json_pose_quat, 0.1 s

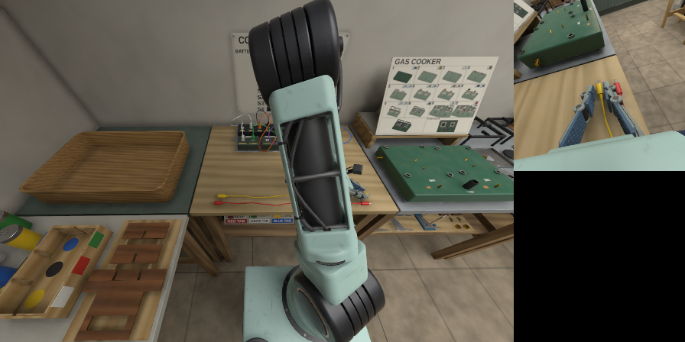R 352 -259 23, 1 -82 -57, -100 -1 -1, 21. Base. Camera -2 135 565, 65 0 -76, -1 -100 0
{"arm": {"position": [0.352, -0.259, 0.023], "rotation": [0.324, 0.628, -0.626, 0.330], "gripper": 0.021}, "base": [0.000, 0.000, 0.000]}

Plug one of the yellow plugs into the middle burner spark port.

{"arm": {"position": [0.352, -0.259, 0.019], "rotation": [0.323, 0.628, -0.626, 0.330]}}
